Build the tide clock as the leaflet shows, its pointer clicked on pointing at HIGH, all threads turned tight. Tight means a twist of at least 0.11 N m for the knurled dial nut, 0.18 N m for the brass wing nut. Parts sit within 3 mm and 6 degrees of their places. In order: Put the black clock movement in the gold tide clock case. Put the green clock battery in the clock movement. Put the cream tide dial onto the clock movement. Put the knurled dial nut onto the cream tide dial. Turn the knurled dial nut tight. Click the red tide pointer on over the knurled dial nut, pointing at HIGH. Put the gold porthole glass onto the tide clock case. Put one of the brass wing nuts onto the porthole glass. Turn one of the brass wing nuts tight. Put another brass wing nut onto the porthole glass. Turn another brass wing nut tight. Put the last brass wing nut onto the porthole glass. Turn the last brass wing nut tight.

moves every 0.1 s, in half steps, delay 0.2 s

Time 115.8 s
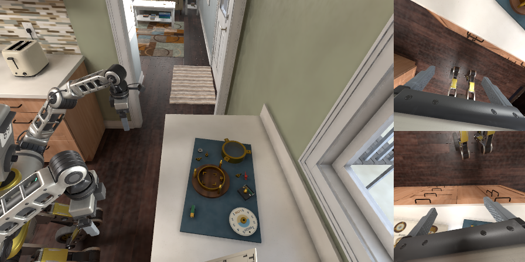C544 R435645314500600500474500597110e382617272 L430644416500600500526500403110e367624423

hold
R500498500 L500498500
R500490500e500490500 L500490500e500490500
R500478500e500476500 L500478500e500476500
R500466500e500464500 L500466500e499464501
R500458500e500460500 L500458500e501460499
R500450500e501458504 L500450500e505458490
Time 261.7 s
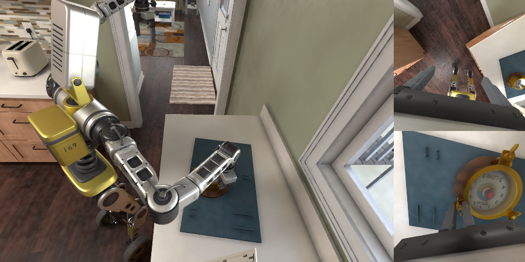C544 R535685365500600500468500595014e484628314 L438593516500600500575500434110e382572485

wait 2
R500502500500544500500
R500502500500586500500e499504501
R500502500500604500500
R500502500500606500500
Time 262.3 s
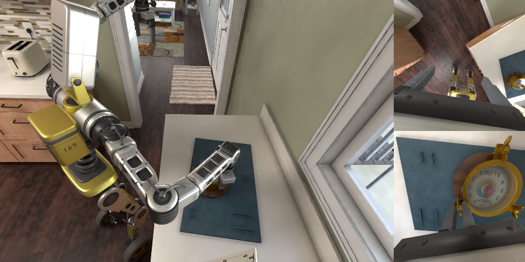C544 R535685365500600500489500599014e484628314 L438593516500600500575500434110e382572485

R500502500500608500500
R500502500500608500500
R500502500500606500500e500506500 Le500498500
R500502500500604500500
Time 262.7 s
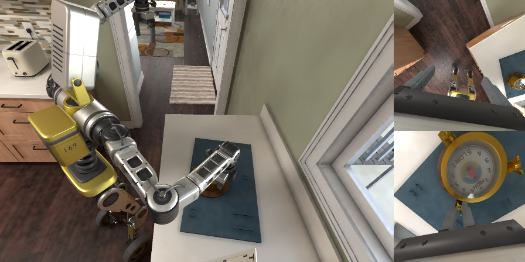C544 R535685365500600500562500579014e484628314 L438593516500600500575500434110e383572485

R500502500500606500500
R500502500500606500500
R500502500500606500500
R500502500500606500500e500502500
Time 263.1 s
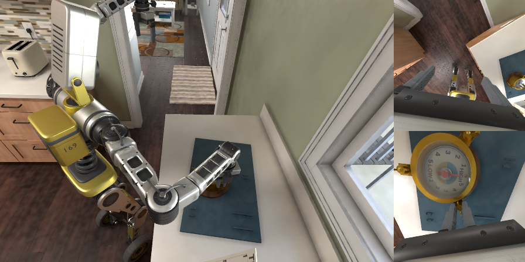C544 R535685365500600500599500512014e484628314 L439593516500600500575500434110e383572485

R500502500500606500500 Le497498503
R500502500500606500500e500502500
R500502500500606500500
R500502500500606500500
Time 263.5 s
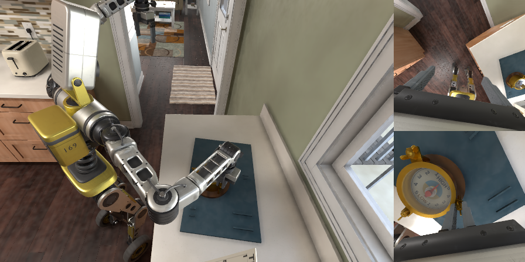C544 R535685365500600500579500439014e484628314 L439593516500600500575500433110e383572485

R500502500500606500500
R500502500500606500500e500506500 Le500498500
R500502500500606500500
R500502500500604500500
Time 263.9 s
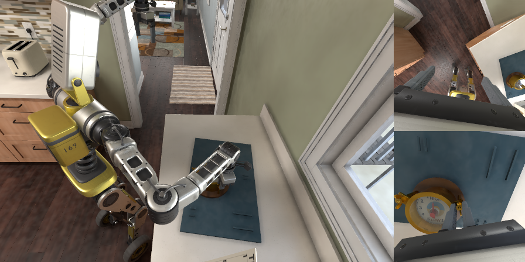C544 R535685365500600500513500401014e484628314 L438593516500600500575500434110e383573485

R500502500500604500500
R500502500500606500500
R500502500501606501500
R500502500501606501500e500506500 Le500498500
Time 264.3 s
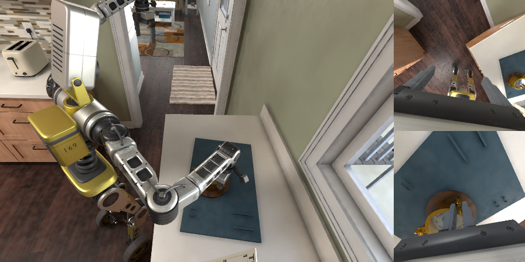C544 R535685365501600500440500420014e483628314 L438593516500600500575500434110e383572485

R500502500500606500500
R500502500500606500500
R500502500500606500500
R500502500500600500500
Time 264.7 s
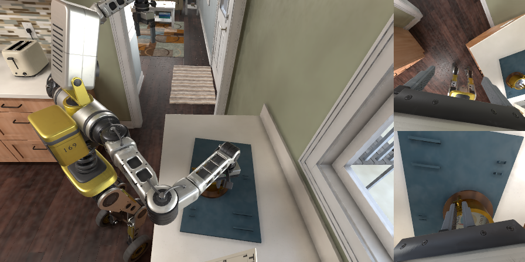C544 R535685365500600500401500485014e483629314 L438593516500600500575500433110e383572485

R500502500500562500500
R500502500500522500530
R500502500500492500500
R500502500500472500500
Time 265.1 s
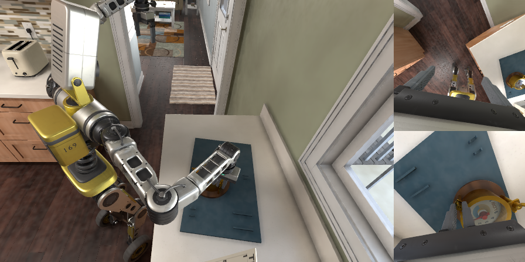C544 R535685365500600500409500541014e483628314 L438593516500600500575500434110e383572485

R500500500500440500500e501504501
R500498500500410500500 Le499498501
R500498500500394500500e501502501
R501498501500392500500
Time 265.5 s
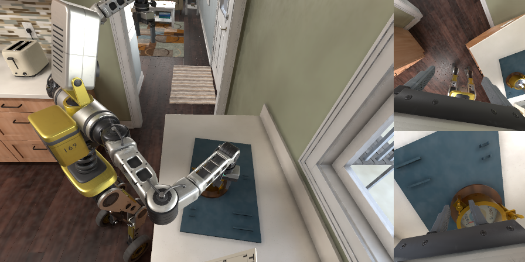C544 R535685365500600500401500511044e483628314 L438593516500600500575500434110e383572485

R501500501500392500500
R500498500500392500500
R500500500500392500500e500506500 Le500498500
R500500500500392500500
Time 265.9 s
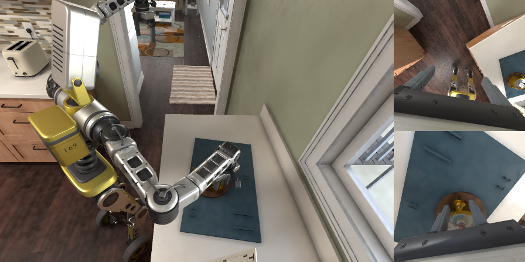C544 R535685365500600500423500436044e484628314 L439593516500600500575500434110e383573485

R501498501500392500500
R500500500500392500500
R500500500500392500500
R500498500500392500500
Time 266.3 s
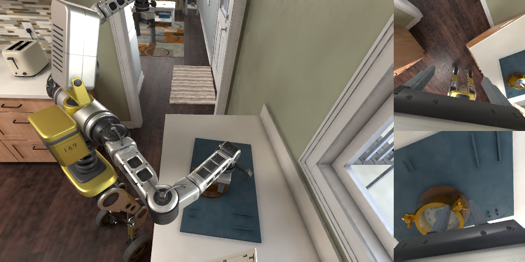C544 R535685365500600500492500400044e484628314 L439593516500600500575500433110e383572485

R500498500500392500500e499506499 Le500498500
R500500500500392500500
R500500500500392500500
R499500499500392500500
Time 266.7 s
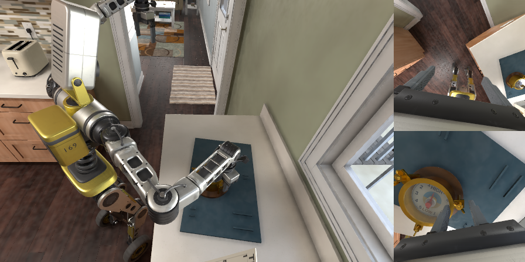C544 R535684365500600500566500424044e484628314 L439593516500600500575500434110e383572485

R500500500500392500500
R500500500500392500500
R500500500501392501500e500504500
R500500500501392501500 Le497498503
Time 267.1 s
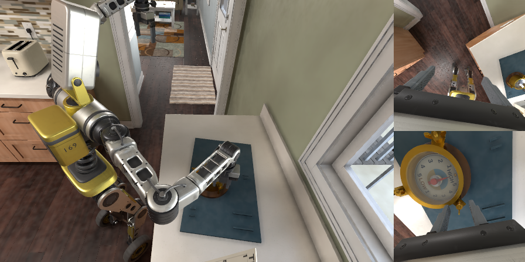C544 R535684365500600500600500494044e484628314 L439593516500600500575500434110e383572485

R500500500500392500500e500502500
R500500500500392500500
R500500500500392500500
R500500500500392500500
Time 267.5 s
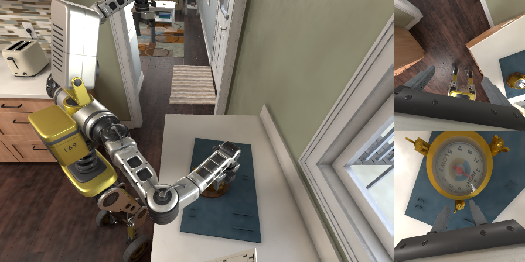C544 R535684365500600500574500568044e484628314 L438593516500600500575500434110e383572485

R500500500500392500500e500504500 Le500498500
R500500500500392500500
R501500501500392500500
R500502500500400500500
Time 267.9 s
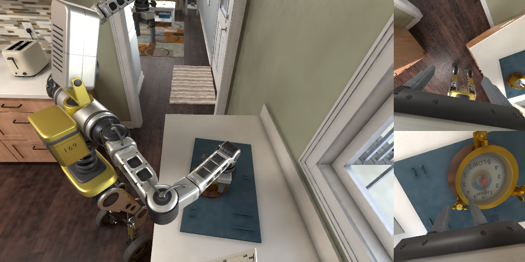C544 R535684365500600500503500600044e484628314 L439593516500600500575500434110e383572485

R500500500500436500500
hold
hold
R500500500500500500463
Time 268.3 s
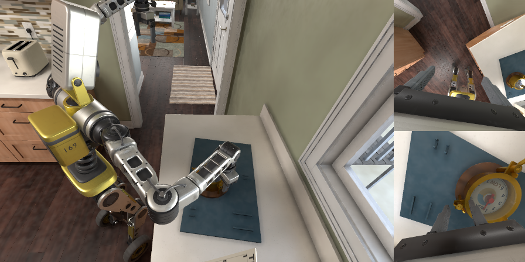C544 R535684365500600500448500585044e484628314 L439593516500600500575500434110e383572485

hold
hold
hold
hold
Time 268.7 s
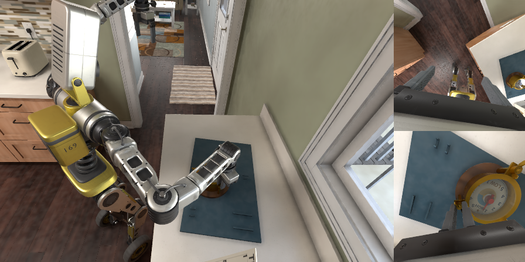C544 R535684365500600500447500585013e484628314 L439593516500600500575500434110e383572485

hold
R500500500500546500500
R500500500500592500500e500506500 Le500498500
R500500500500608500500
R500500500500608500500
R500500500500610500500
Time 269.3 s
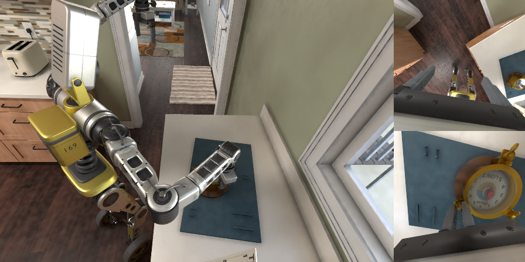C544 R535684365500600500478500597013e484628314 L439593516500600500575500434110e383572485

R500500500500612500500
R500500500500610500500e500502500
R500500500500610500500 Le499498501
R500500500500610500500e500504500
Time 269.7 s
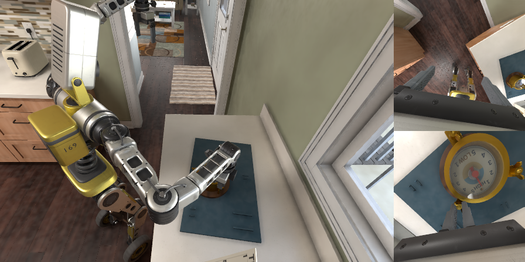C544 R535684365500600500555500583013e484628314 L439593516500600500575500434110e383572485

R500500500500610500500 Le497496503
R500500500500610500500e499502501
R500500500500610500500
R501500501500610500500
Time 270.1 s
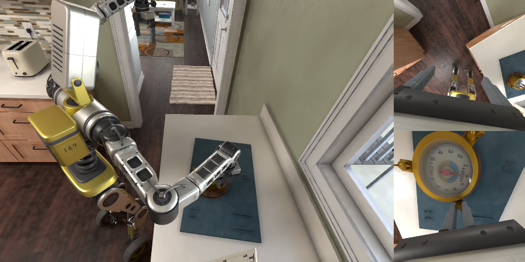C544 R535684365500600500598500518013e484628314 L438593516500600500575500434110e383572485

R501500501500612500500e500502500
R501500501500612500500 Le499498501
R501500501500610500500e500502500
R501500501500610500500
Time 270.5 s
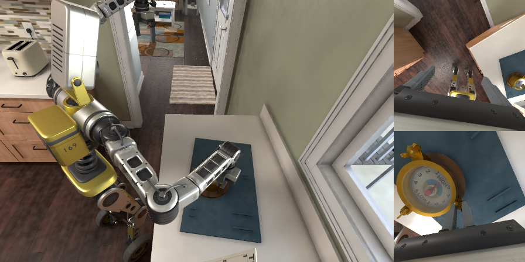C544 R535684365500600500580500440013e484628314 L438593516500600500575500434110e383572485

R501500501499610499500
R501500501499610499500
R500500500500610500500e500506500 Le500498500
R501500499500610500500
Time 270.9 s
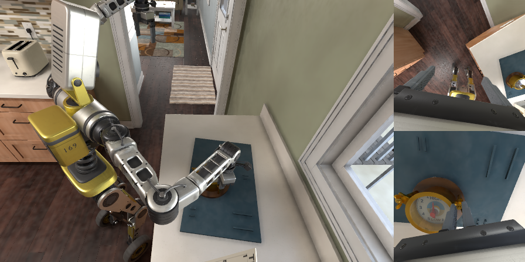C544 R535685365500600500512500401013e484628314 L438593516500600500575500434110e383573485

R501500499500610500500
R501500499500610500500
R501500499500610500500
R501500499500612500500e500502500
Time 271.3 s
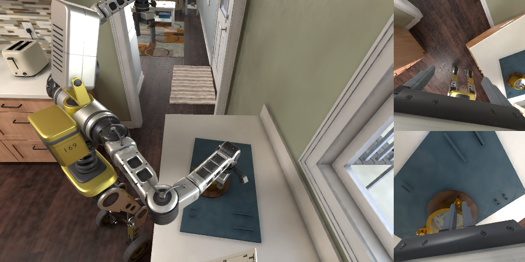C544 R535685365500600500436500423013e484628314 L438593516500600500575500434110e383572485

R500500500500612500500 Le496496501
R500500500499610501500e500502503
R500500500499602501500
R500500500500566500500
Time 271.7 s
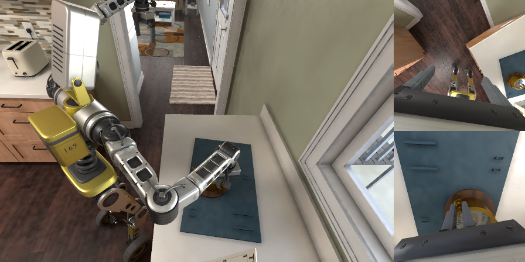C544 R535685365500600500400500494013e483628314 L439593516500600500575500434110e383572485

R500500500500522500531
R500500500500492500500
R500500500500472500500
R500500500500442500500
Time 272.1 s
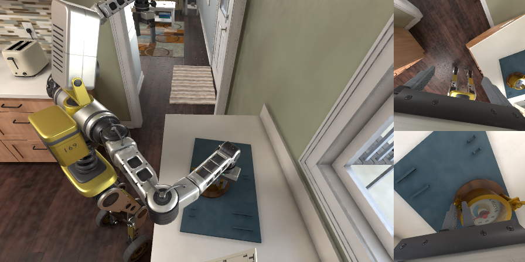C544 R535685365500600500409500541014e484628314 L439593516500600500575500434110e383573485

R499500499500414500500
R499500499500402500500e500506500 Le500498500
R500500500500398500500
R501500501500398500500
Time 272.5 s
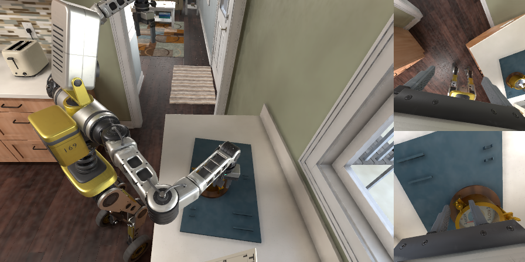C544 R535685365500600500400500503044e484628314 L439593516500600500575500434110e383573485

R500502500500398500500
R500500500500398500500
R500500500500398500500
R500500500500398500500e499506499 Le500498500
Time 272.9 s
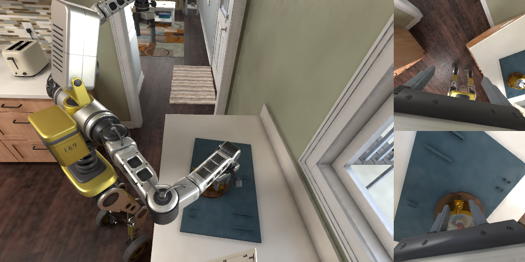C544 R535685365500600500425500434044e484628314 L439593516500600500575500433110e383572485

R500500500500398500500
R500500500500398500500
R499500499500398500500
R500500500500398500500
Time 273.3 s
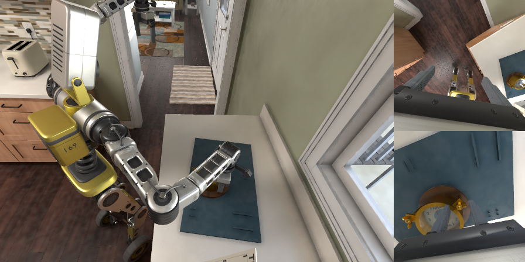C544 R535685365500600500491500400044e484629314 L439593516500600500575500434110e383572485

R500500500500398500500
R500500500500398500500e500504500
R500500500501398501500 Le499498501
R500500500501398501500e500502500
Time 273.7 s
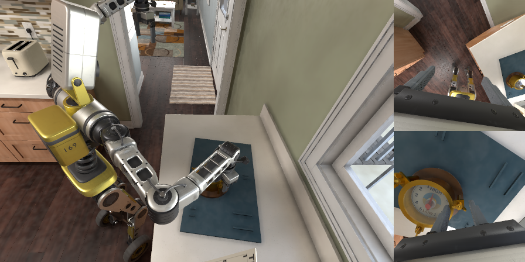C544 R535685365500600500561500421044e484628314 L439593516500600500575500434110e383572485

R500500500500398500500
R500500500500398500500
R500498500500406500500
R500500500500440500500
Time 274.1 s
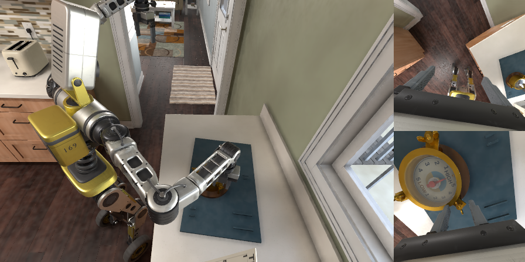C544 R535685365500600500599500485044e484628314 L438593516500600500575500434110e383572485

hold
hold
R500500500500500500463
hold
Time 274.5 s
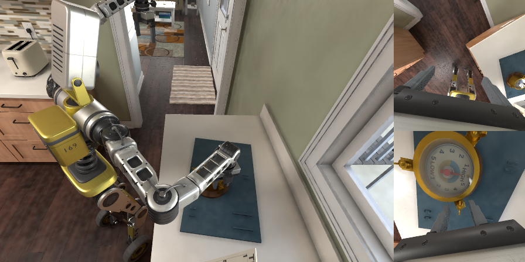C544 R535685365500600500595500530044e484628314 L439593516500600500575500434110e383572485

hold
hold
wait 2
R500500500500544500500e499508499 Le500498500
R500500500500586500500
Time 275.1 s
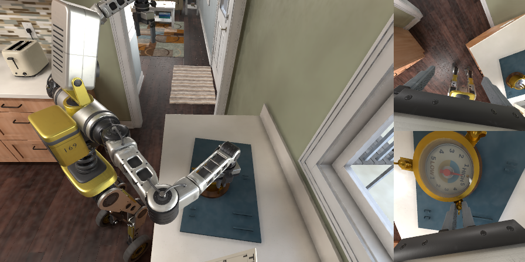C544 R535685365500600500595500530013e484628314 L439593516500600500575500434110e383572485

R500500500500604500500
R500500500500604500500
R500500500500604500500
R500500500500604500500
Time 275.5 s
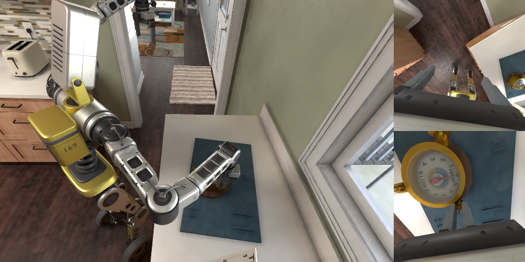C544 R535685365500600500598500480013e484628314 L439593516500600500575500433110e383572485

R500500500500606500500e499506499 Le500498500
R500500500500606500500
R500500500500604500500
R500500500500604500500
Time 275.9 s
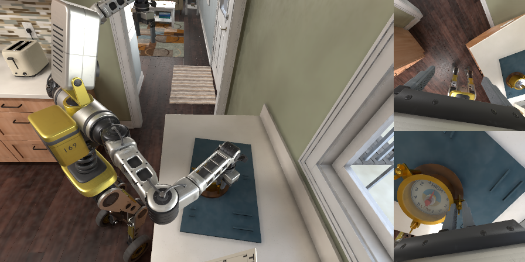C544 R535685365500600500557500418013e484628314 L438593516500600500575500434110e383572485

R500500500500606500500
R500500500500606500500
R500500500500604500500e500504500
R500500500500604500500 Le497498503
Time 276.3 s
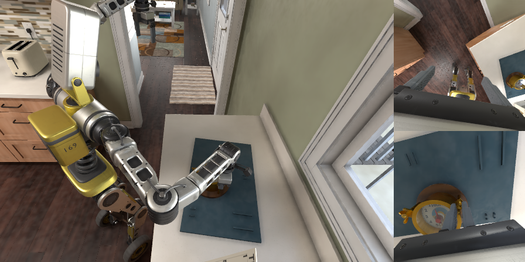C544 R535685365500600500483500402013e483628314 L439593516500600500575500434110e383572485

R500500500500606500500e500502500
R500500500500606500500
R500500500499604501500
R500500500499604501500
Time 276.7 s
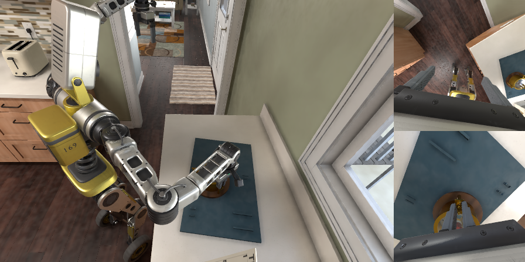C544 R535685365500600501419500442013e483628314 L439593516500600500575500434110e383572485

R500500500500606500500e500506500 Le500498500
R500500500500598500500
R499500499500562500500
R499500499500522500531
